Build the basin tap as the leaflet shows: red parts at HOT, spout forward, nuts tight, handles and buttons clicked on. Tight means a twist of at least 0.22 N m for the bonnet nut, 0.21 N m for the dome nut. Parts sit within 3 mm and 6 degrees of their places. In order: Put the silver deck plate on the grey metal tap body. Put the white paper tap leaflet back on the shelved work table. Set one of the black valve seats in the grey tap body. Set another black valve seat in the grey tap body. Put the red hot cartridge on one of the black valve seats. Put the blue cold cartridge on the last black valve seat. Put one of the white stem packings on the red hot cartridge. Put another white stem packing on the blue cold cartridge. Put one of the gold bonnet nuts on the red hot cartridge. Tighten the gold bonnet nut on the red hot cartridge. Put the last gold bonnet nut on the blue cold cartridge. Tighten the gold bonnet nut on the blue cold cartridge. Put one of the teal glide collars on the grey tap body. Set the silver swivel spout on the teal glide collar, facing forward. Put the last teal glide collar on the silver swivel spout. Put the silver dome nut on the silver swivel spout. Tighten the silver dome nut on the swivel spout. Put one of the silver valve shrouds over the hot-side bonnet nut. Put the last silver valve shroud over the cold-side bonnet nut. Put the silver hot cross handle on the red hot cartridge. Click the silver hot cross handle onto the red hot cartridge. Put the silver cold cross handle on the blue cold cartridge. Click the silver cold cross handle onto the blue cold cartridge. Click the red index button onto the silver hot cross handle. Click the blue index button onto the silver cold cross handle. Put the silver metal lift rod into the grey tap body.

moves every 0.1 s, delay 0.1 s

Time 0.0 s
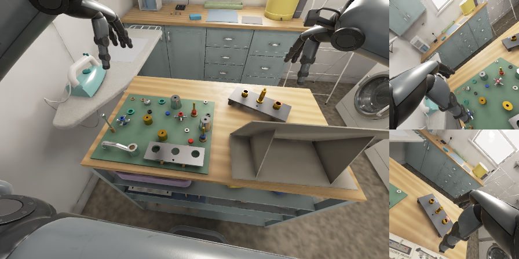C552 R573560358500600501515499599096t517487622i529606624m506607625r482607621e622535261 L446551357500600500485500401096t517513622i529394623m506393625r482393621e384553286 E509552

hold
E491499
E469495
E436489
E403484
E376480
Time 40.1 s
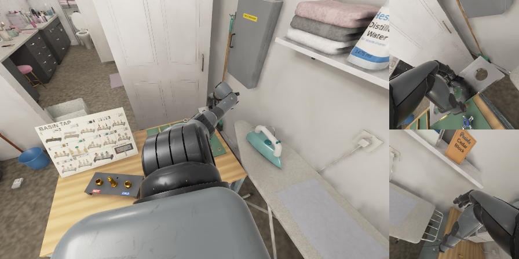C545 R643562209500600500598500522096t517487622i529606623m506607625r482607621e570537128 L531651454499600503524503403070t517496624i527410625m506410624r484416621e502594345 E578546

L497499499 B500500570
B500500564
B500500552
B500500538
R501501497 L503498498 B500500523
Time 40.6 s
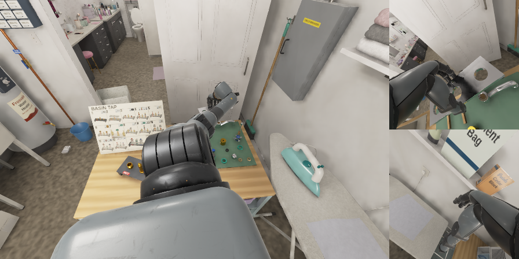C545 R643561209501600500598499522096t517487622i529606623m506607625r482607621e572537128 L531651453499600503524503403070t517496624i527410625m506410624r484416621e503594345 E578546

B500500509
R499500496 L502497498 B500500502
B500500501
B500500504
B500500506
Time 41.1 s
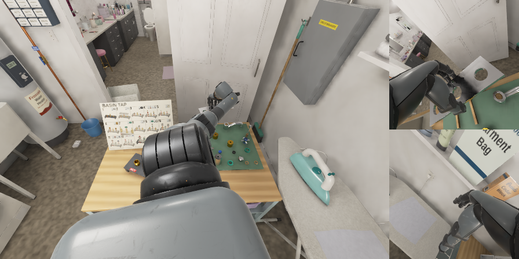C545 R643562209501600500598499522096t517487622i529606623m506607625r482607621e571537128 L532651454499600503524503403070t517496624i527410625m506410624r484416621e503594345 E578546

B500500509
B500500511
B500500512
B500500512
L500499499 B500500513
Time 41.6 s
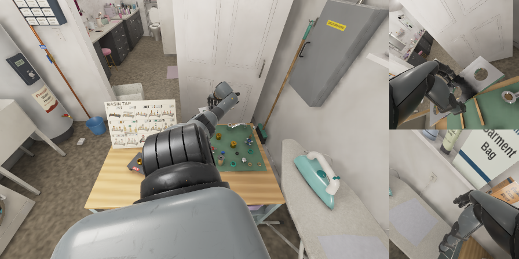C545 R643562209501600500598499522096t517487622i529606623m506607625r482607621e571537127 L531651453499600503524503403070t517496624i527410625m506410624r484416621e503594345 E578546

B500500514
B500500515
B500500516
B500500517
B500500518
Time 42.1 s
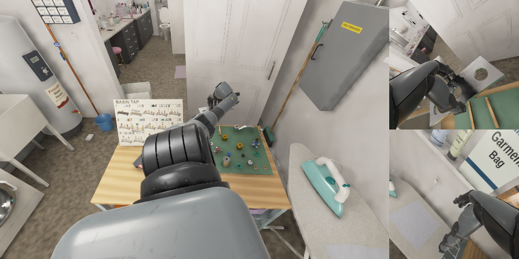C545 R643562209501600500598499522096t517487622i529606623m506607625r482607621e571537128 L531651453499600503524503403070t517496624i527410625m506410624r484416621e503594345 E578546

B500500517
B500500517
B500500518
B500500518
B500500517
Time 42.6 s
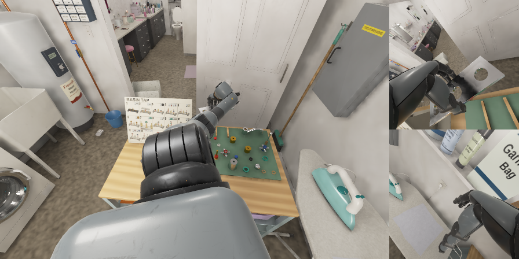C545 R643562209501600500598499522096t517487622i529606623m506607625r482607621e571537128 L531651453499600503524503403070t517496624i527410625m506410624r484416621e503594345 E578546

B500500516
B500500516
B500500515
B500500514
B500500513
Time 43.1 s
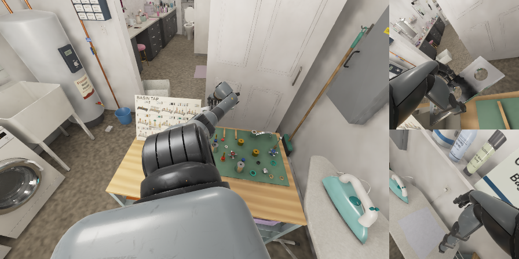C545 R643562209501600500598499522096t517487622i529606623m506607625r482607621e571537128 L531651453499600503524503403070t517496624i527410625m506410624r484416621e503594345 E578546

B500500512
B500500510
B500500509
B500500507
B500500506
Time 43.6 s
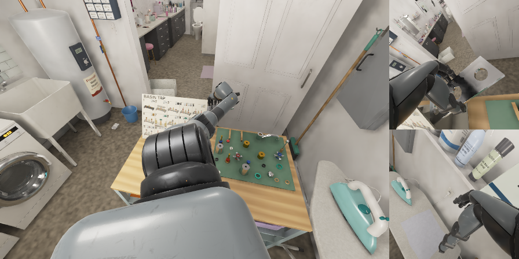C545 R643562209501600500598499522096t517487622i529606623m506607625r482607621e571537128 L531651453499600503524503403070t517496624i527410625m506410624r484416621e503594345 E578546

B500500504
hold
hold
B500500500
B500500501
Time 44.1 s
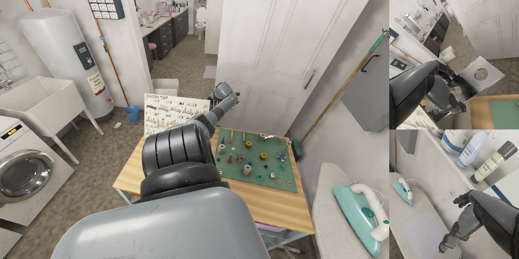C545 R643562209501600500598499522096t517487622i529606623m506607625r482607621e571537128 L531651453499600503524503403070t517496624i527410625m506410624r484416621e503594345 E578546

hold
B500500502
B500500503
B500500504
B500500505
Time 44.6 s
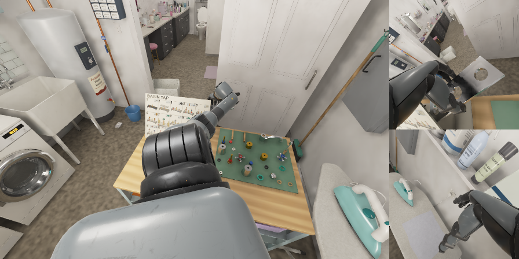C545 R643562209501600500598499522096t517487622i529606623m506607625r482607621e571537128 L531651453499600503524503403070t517496624i527410625m506410624r484416621e503594345 E578546

B500500505
B500500505
B500500506
B500500506
Lt502482500i500511500m500506500 B500500507
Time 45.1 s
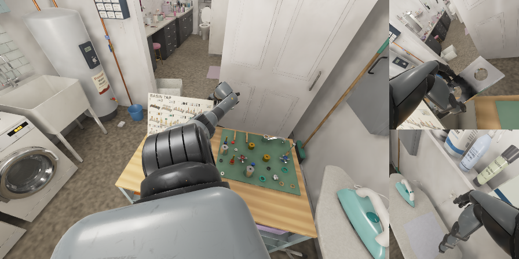C545 R643562209501600500598499522096t517487622i529606623m506607625r482607621e570537127 L531651453499600503524503403070t517496624i527410625m506410624r484416621e503594345 E578546

B500500507
B500500508
Li500511500r500499500 B500500508
B500500508
B500500508
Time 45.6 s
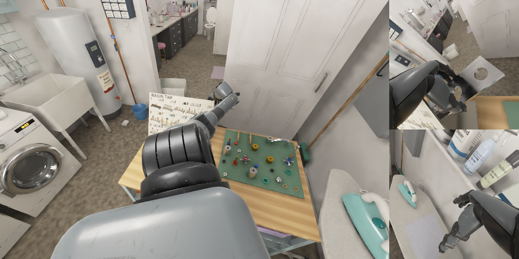C545 R643562209501600500598499522096t517487622i529606623m506607625r482607621e570537127 L532651453499600503524503403070t518496624i527410625m506410625r484416621e503594345 E578546

B500500508
Lr500501500 B500500509
B500500509
B500500509
B500500509
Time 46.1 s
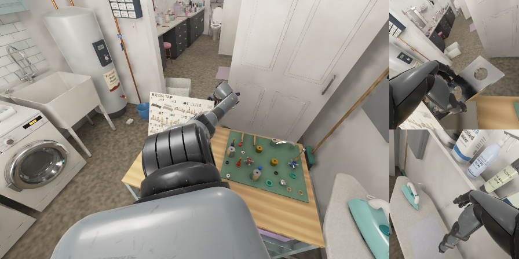C545 R643562209501600500598499522096t517487622i529606623m506607625r482607621e570537127 L531651453499600503524503403070t518496624i527410625m506410625r484416621e503594345 E578546

B500500509
B500500509
B500500509
B500500509
B500500509
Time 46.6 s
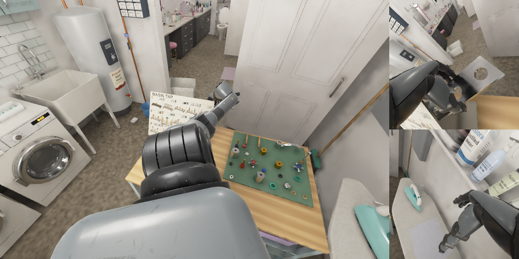C545 R643562209501600500598499522096t517487622i529606623m506607625r482607621e570537127 L531651453499600503524503403070t518496624i527410625m506410625r484416621e503594345 E578546

B500500508
B500500508
Lt500482500i500511501 B500500508
B500500508
B500500508
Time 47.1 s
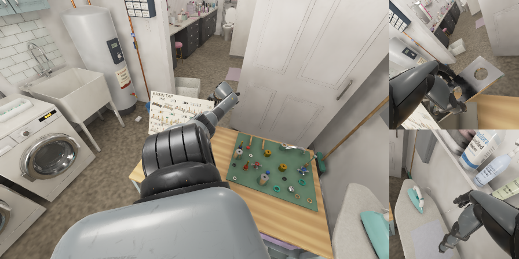C545 R643562209501600500598499522096t517487622i529606623m506607625r482607621e570537127 L531651453499600503524503403070t518496624i528410625m506410625r484416621e503594345 E578546

B500500507
B500500507
B500500506
B500500506
B500500505
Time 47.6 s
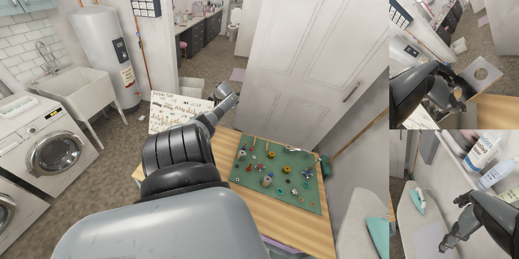C545 R643562209501600500598499522096t517487622i529606623m506607625r482607621e570537127 L531651453499600503524503403070t518496624i527410625m506410625r484416621e503594345 E578546

B500500505
B500500504
B500500504
B500500503
B500500503
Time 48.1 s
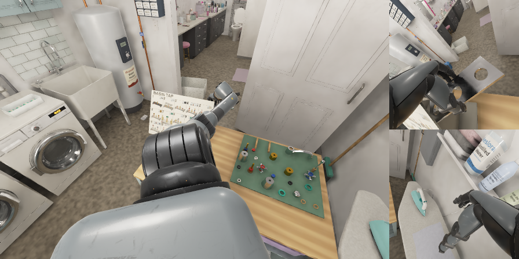C545 R643562209501600500598499522096t517487622i529606623m506607625r482607621e571537127 L532651453499600503524503403070t518496624i527410625m506410625r484416621e503594345 E578546

Lt500482500i500511500
B500500502
hold
hold
hold
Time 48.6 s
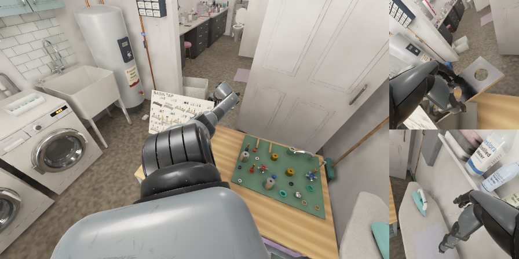C545 R643562209501600500598499522096t517487622i529606623m506607625r482607621e571537128 L532651453499600503524503403070t517496624i527410625m506410625r484416621e503594345 E578546

B500500501
hold
B500500503
B500500503
B500500505
B500500505
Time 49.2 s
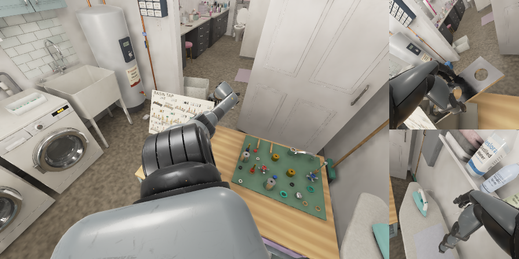C545 R643562209501600500598499522096t517487622i529606623m506607625r482607621e571537128 L532651453499600503524503403070t517496624i527410625m506410625r484416621e503594345 E578546

B500500506
B500500506
B500500506
B500500507
B500500507
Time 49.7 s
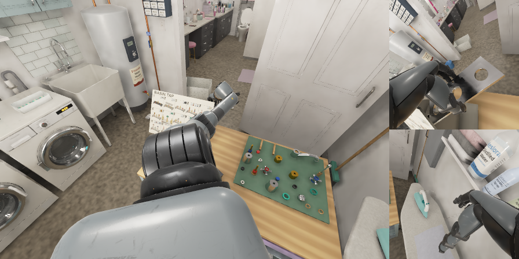C545 R643562209501600500598499522096t517487622i529606623m506607625r482607621e571537128 L531651453499600503524503403070t517496624i527410625m506410625r484416621e503594345 E578546

B500500508
B500500508
B500500508
B500500508
B500500509
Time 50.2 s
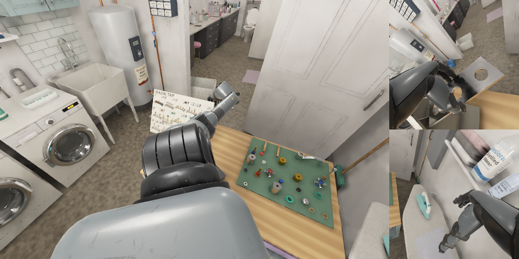C545 R643562209501600500598499522096t517487622i529606623m506607625r482607621e570537127 L531651453499600503524503403070t517496624i527410625m506410625r484416621e503594345 E578546

B500500509
B500500509
B500500509
B500500509
B500500509
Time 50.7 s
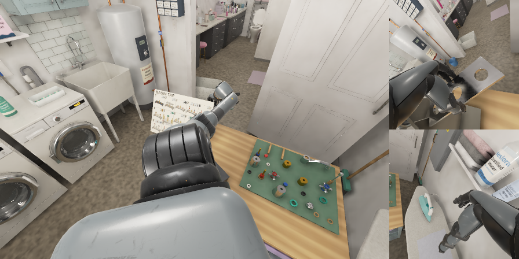C545 R643562209501600500598499522096t517487622i529606623m506607625r482607621e570537127 L531651453499600503524503403070t517496624i527410625m506410625r484415621e503594345 E578546

B500500509
B500500509
B500500508
B500500507
B500500507
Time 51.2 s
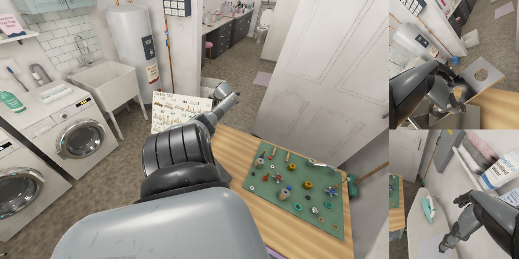C545 R643562209501600500598499522096t517487622i529606623m506607625r482607621e570537127 L531651453499600503524503403070t517496624i527410625m506410625r484415621e503594345 E578546

B500500508
B500500507
B500500506
Lt503482500i500510500 B500500505
B500500506
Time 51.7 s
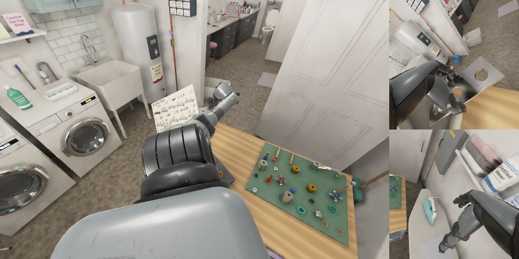C545 R643562209501600500598499522096t517487622i529606623m506607625r482607621e571537127 L531651453499600503524503403070t516496624i527410625m506410625r484415621e503594345 E578546

B500500505
B500500504
B500500503
B500500503
B500500503
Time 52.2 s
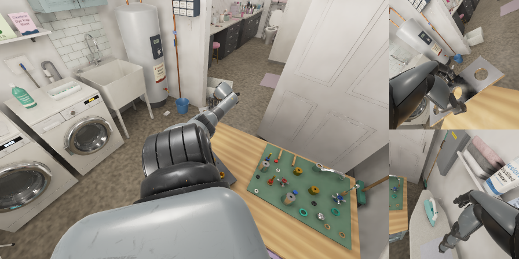C545 R643562209501600500598499522096t517487622i529606623m506607625r482607621e571537127 L531651453499600503524503403070t518496624i527410625m506410625r484416621e503594345 E578546

hold
hold
B500500504
B500500516
B500500534
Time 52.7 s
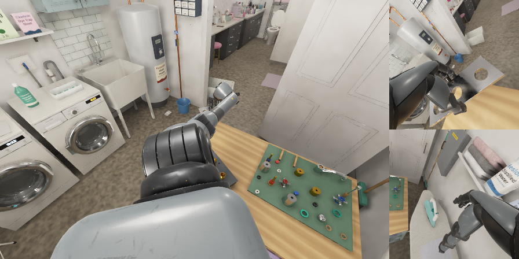C545 R643562209501600500598499522096t517487622i529606623m506607625r482607621e571537128 L532651453499600503524503403070t518496624i527410625m506410625r484416621e503594345 E578546

R500499502 L497500501t500482500i500510500 B500500552
R499499504 B500500563
L497501503 B500500567
B500500564
B500500556
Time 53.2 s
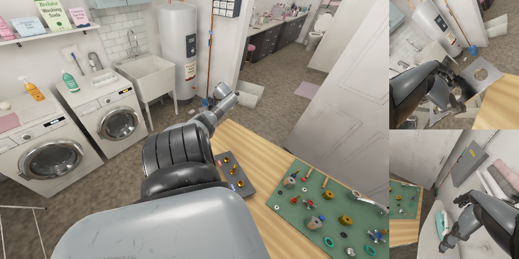C545 R643562209501600500598499522096t517487622i529606623m506607625r482607621e569537125 L531651453499600503524503403070t517496624i527410625m506410625r484415621e505594344 E578546

B500500544
L501497497 B500500528
L502498497
R501500497 L503499498
hold
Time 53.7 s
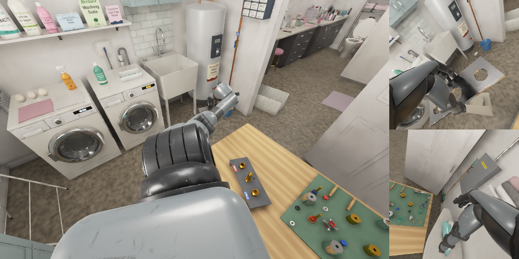C545 R643561209501600500598499522096t517487622i529606623m506607625r482607621e572537128 L531651453500600503524503403070t517496624i527410625m506410625r484415621e503594345 E578546

L501498499
R499500499
hold
hold
hold
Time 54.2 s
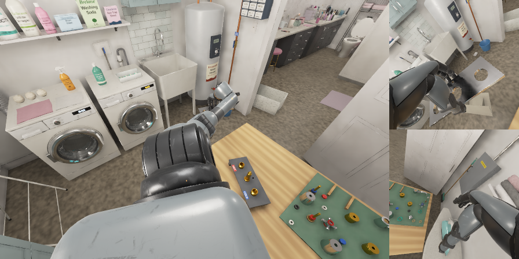C545 R643562209501600500598499522096t517487622i529606623m506607625r482607621e571537128 L532651453499600503524503403070t517496624i527410625m506410625r484415621e503594345 E578546

Lt502482500i500510500
hold
R500501499
R500504499e500504500 L500503500e500504500
R499511500e500511500 L500511500e500511500
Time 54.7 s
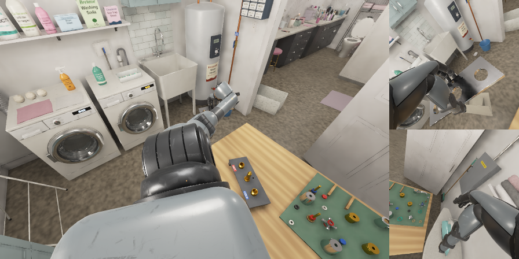C545 R643562209501600500598499522096t517487622i529606623m506607625r482607621e571537128 L531651453499600503524503403070t517496624i527410625m506410625r484415621e503594345 E578546

R499518500e500518500 L500518500e500518500
R500524500e500522500 L500523500e501521500
R501526499e500523499 L500526500e502521500
R500524499e500522500 L500523499e501521500
R500521499e500521500 L500519499e500521500
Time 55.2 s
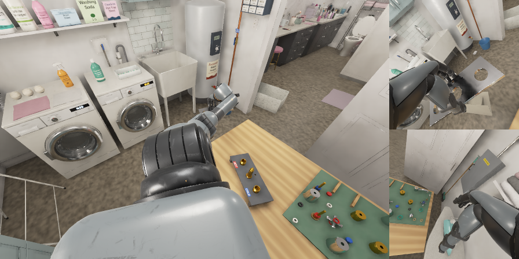C545 R643563208501600500598499522096t517487622i529606623m506607625r482607621e571538127 L531653453499600503524503403070t517496624i527410625m506410625r484415621e504594345 E578546

R499519499e500520500 L500518500e500520500
R499520500e500520500 L500519500e500520500
R500519500e500520500 L500518500e499520500
R500520500e500520500 L500519500e499520500
R500520499e500520500 L500520500e500521500
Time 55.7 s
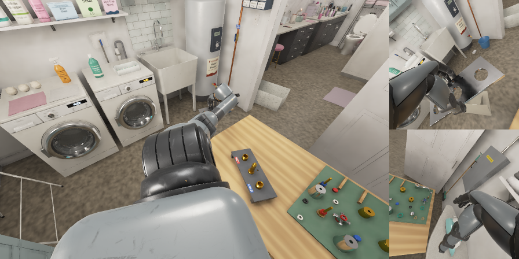C545 R643563209501600500598499522096t517487622i529606623m506607625r482607621e571537127 L532652453499600503524503403070t517496624i527410625m506410625r484415621e504593345 E578546

R500519499e500521500 L500518499e499522500
R500513499e501519501 L500513499e497521500
R499507500 Le498513500
L499501500
hold
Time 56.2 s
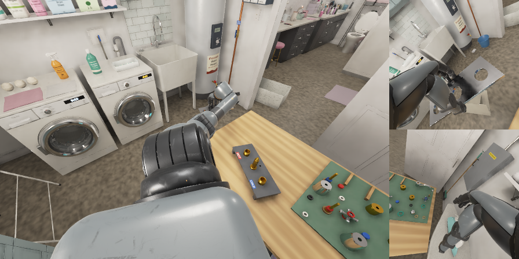C545 R643561209501600500598499522096t517487622i529606623m506607625r482607621e571537128 L531650453499600503524503403070t517496624i527410625m506410625r484415621e503594345 E578546

hold
R500501499
E499501
E487501
E461503
E427506
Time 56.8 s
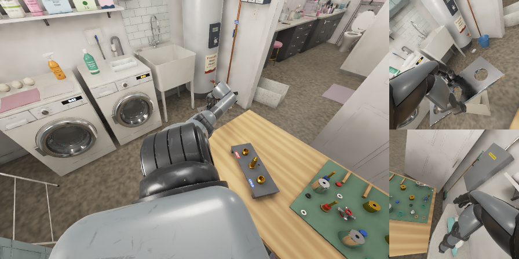C546 R643562212501600500597499525096t517487622i529606623m506607625r482607621e573537130 L525651454499600503526503404070t517496624i527410625m506410625r484415621e500594345 E576546

E396508
E375510
E370510
E380509
E405507
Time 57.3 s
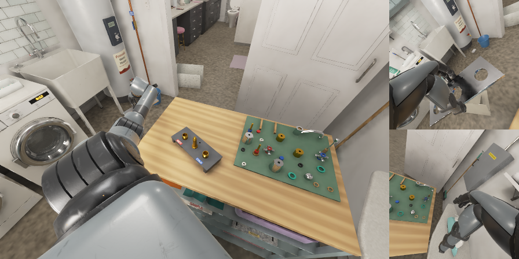C548 R630561295500600501568499574096t517487622i529606623m506607625r482607621e617537187 L399650432498600502575503434070t517496624i527410625m506410625r484415621e438593327 E543548

E440505
hold
hold
hold
hold
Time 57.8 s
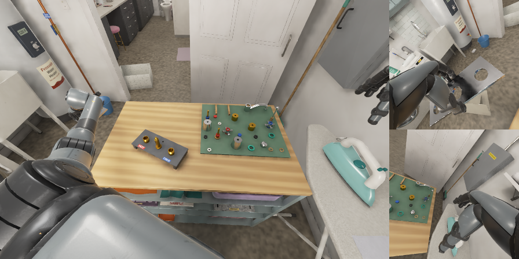C549 R609560328500600501545499589096t517487622i529606623m506607625r482607621e625536221 L349650398497600501590503456070t517496624i527410625m506410625r484415621e414593307 E527550

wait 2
L500495500
L500489500
L500480500
L500473499
L500466500
